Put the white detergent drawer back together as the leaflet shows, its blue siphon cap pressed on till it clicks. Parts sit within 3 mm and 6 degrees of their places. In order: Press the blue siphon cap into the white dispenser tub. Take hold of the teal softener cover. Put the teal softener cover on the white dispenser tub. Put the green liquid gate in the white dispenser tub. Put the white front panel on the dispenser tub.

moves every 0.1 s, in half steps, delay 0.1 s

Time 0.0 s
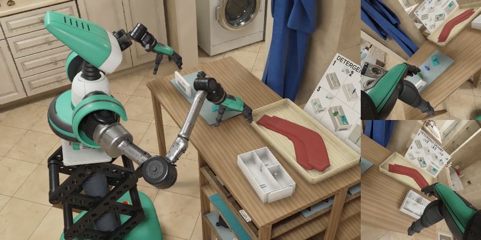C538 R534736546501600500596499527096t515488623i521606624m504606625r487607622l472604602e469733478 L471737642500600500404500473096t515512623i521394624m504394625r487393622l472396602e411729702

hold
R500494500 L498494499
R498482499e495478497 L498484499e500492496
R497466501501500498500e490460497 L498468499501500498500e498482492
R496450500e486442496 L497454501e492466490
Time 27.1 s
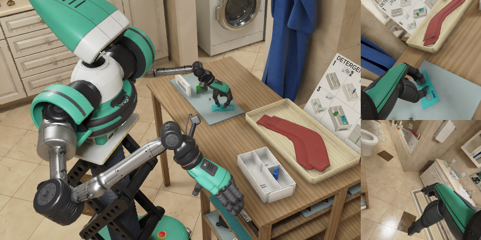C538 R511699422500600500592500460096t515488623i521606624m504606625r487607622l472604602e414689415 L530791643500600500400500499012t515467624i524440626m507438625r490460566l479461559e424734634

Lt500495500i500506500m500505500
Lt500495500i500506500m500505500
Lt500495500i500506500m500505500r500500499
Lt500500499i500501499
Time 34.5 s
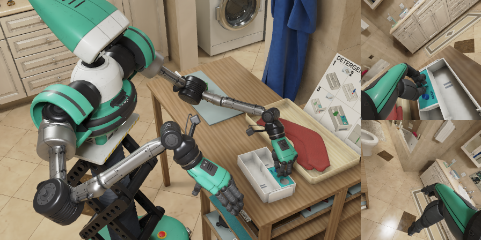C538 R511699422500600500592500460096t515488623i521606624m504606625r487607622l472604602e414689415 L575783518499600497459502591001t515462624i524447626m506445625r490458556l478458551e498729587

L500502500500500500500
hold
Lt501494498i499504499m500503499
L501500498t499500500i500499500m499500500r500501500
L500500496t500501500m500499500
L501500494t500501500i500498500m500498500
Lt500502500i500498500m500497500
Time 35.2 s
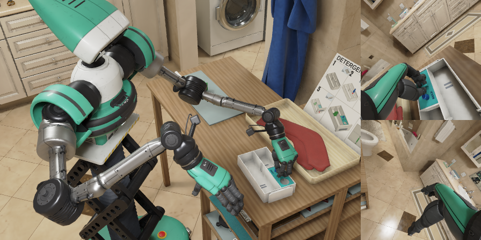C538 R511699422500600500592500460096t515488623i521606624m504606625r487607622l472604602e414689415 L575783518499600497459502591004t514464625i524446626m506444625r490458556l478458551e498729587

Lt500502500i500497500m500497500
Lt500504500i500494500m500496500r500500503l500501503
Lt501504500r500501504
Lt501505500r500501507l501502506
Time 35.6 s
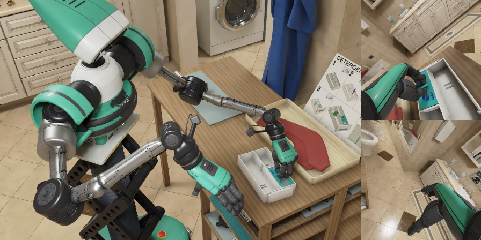C538 R511699422500600500592500460096t515488623i521606624m504606625r487607622l472604602e414689415 L575783518499600497459502591009t514466625i524442626m506441625r490458557l478459551e498729586

Ll501501503
Lt501503500r500501504
L499500502i499500500r500500502l500500502
Lr500500502
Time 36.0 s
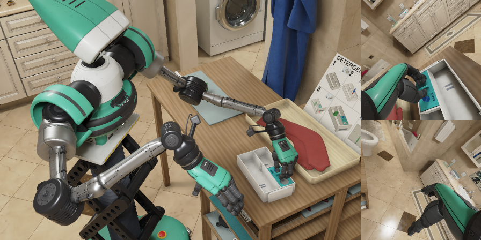C538 R511699422500600500592500460096t515488623i521606624m504606625r487607622l472604602e414689415 L575783517499600497459502591015t515469624i524439626m506439625r490460563l479460556e498729586

Lr500500502
L499500502l500500502
Lt500501500
hold
L499496502l501500501
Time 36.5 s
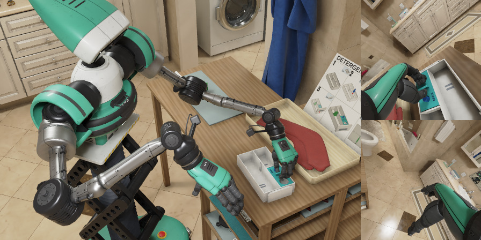C538 R511699422500600500592500460096t515488623i521606624m504606625r487607622l472604602e414689415 L575783518499600497459502591015t515469624i523439626m506439625r490460566l478461559e498729587

L499476502
L495456509t500501501
L485452537t500499501
L470468570t500499500m500499500
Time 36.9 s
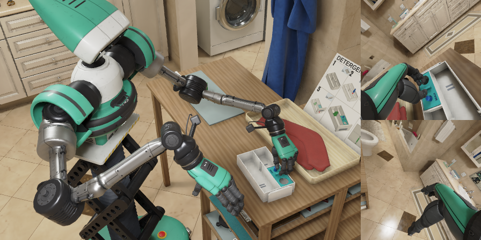C538 R511699422500600500592500460096t515488623i521606624m504606625r487607622l472604602e414689415 L575777519499600497458502591016t515470624i523439626m506439625r490460566l479461560e498729588

L460484595
L456494602i500499500
L456500604502500501500
L457500603
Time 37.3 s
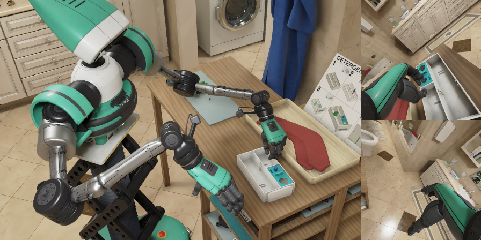C538 R511699422500600500592500460096t515488623i521606624m504606625r487607622l472604602e414689415 L567774538500600497458503591015t515469624i523438626m506438625r490460566l479461560e492733605

L457500603
L455500603t500501500i500499500m500499500
L456502604
L456502604
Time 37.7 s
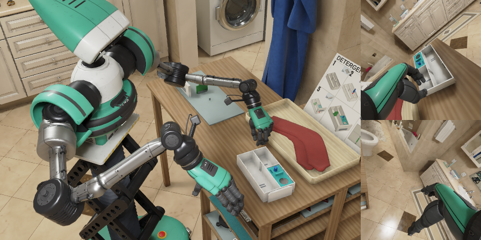C538 R511699422500600500592500460096t515488623i521606624m504606625r487607622l472604602e414689415 L558774558500600497458502591016t515469624i523437626m506437625r490460566l479461560e481733623

L457500603
L457500603502500501500t500501500i500499500m500499500e437478558
L457500603
L457502603
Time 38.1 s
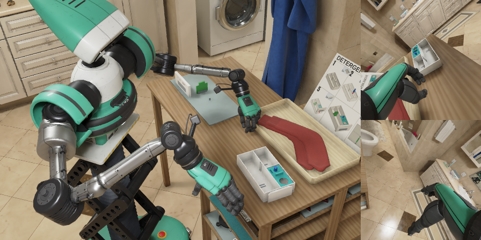C538 R511699422500600500592500460096t515488623i521606624m504606625r487607622l472604602e414689415 L550774579500600498458502591018t515470624i523437626m506437625r490460566l479461560e469728637

L456502604
L458500605m500499500
L459500604
L459500604t500501500i500499500
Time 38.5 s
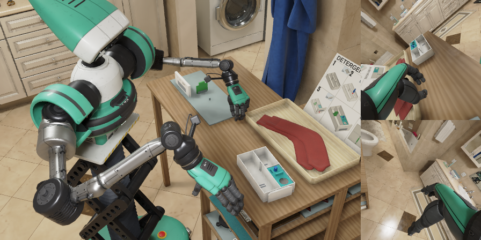C538 R511699422500600500592500460096t515488623i521606624m504606625r487607622l472604602e414688415 L541774600500600498458502591019t515470624i523436626m506436625r490460566l479461560e455725645

L456502604
L458502605
L458502605
L458502605503500499500t500501500i500499500m500499500
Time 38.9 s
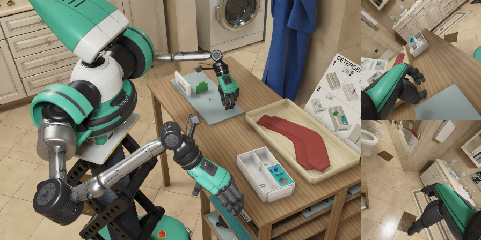C538 R511699422500600500592500460096t515488623i521606624m504606625r487607622l472604602e414688415 L532774621500600498458502591021t515471624i523435626m506435625r490460566l479461560e444724647

L457500607
L457500607
L458502605
L458502605t500501500i500499500m500499500
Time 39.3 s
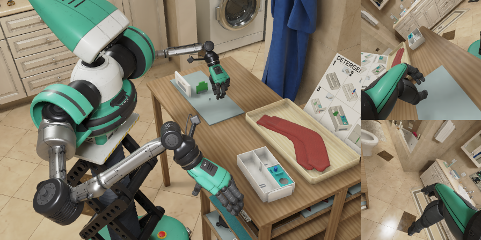C538 R511699422500600500592500460096t515488623i521606624m504606625r487607622l472604602e414688415 L524773642500600499458501591022t515472624i523434626m506434625r490460566l479461560e437722648

L458502605502498501500
L456500604
L456500604
L458500601
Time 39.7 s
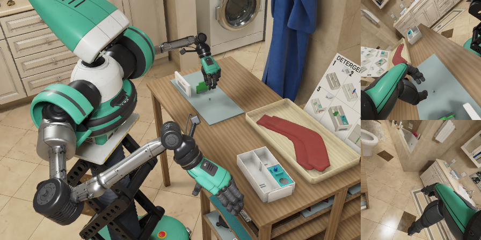C538 R511699422500600500592500460096t515488623i521606624m504606625r487607622l472604602e414688415 L515773663500600499457501590024t515473624i523433626m506434625r490460566l479461560e435720649

L467502583
L477500561
L486500536
L493500519
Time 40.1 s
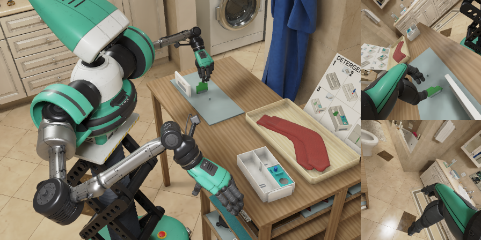C538 R511699422500600500592500460096t515488623i521606624m504606625r487607622l472604602e414688415 L509774678500600499457501590024t515473624i523433626m506433625r490460566l479461560e438717651

L496500507
hold
L499500502
hold
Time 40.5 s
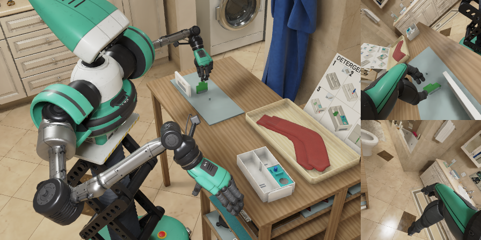C538 R511699422500600500592500460096t515488623i521606624m504606625r487607622l472604602e414688415 L508774679500600500457500590024t515473624i523433626m506433625r490460566l479461560e438716652

hold
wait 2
L501498498
hold
hold
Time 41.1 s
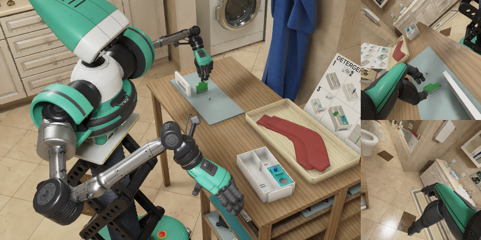C538 R511699422500600500592500460096t515488623i521606624m504606625r487607622l472604602e414688415 L508774679500600500457500590024t515473624i523433626m506433625r490460566l479461560e439716652

hold
L500512496501498498500e495500501
L498526492t500498500i500502500m500502500
L497532493t500496499i500503499m500502499l500500499
L499530497t500498500i500503500m500502500l500501500
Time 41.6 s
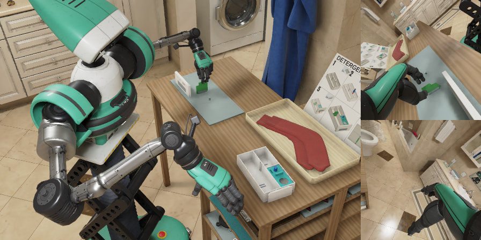C538 R511699422500600500592500460096t515488623i521606624m504606625r487607622l472604602e414689415 L508777678500600500456500590023t515472624i523434626m506434625r490460566l479461560e438716652

L501522498t500496500i500506500m500505500
L500514500i500504500
Li500506500m500505500
Lt500497500i500506500m500505500l500499500
